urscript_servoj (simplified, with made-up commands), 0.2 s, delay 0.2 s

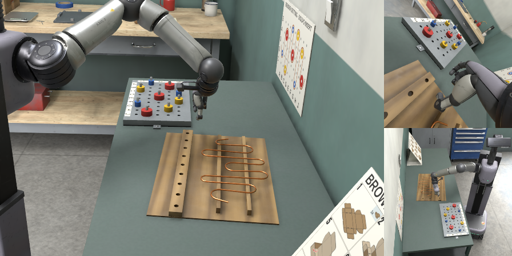R joints 121 18 -65 96 -94 80 46, 362 -464 80, -5 3 -100, 89 45 -3, 35, tips 13 7 93, 13 72 94, 5 37 62, -8 34 56. Torso joints 775. Base. Camera -938 -889 689, 86 29 -43, 34 -94 4
servoj([2.1166, 0.3177, -1.1279, 1.6765, -1.6459, 1.4040, 0.8094])
rq_move(146)
set_thumb([0.013, 0.007, 0.093])
set_index([0.013, 0.072, 0.094])
set_middle([0.005, 0.037, 0.062])
set_ring([-0.008, 0.034, 0.056])
set_torso([0.775])
set_base([0.000, 0.000, 0.0000])

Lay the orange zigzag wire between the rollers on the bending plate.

servoj([2.1087, 0.6140, -1.2708, 1.4791, -1.6663, 1.4639, 0.7554])
rq_move(145)
set_base([0.000, 0.000, 0.0002])
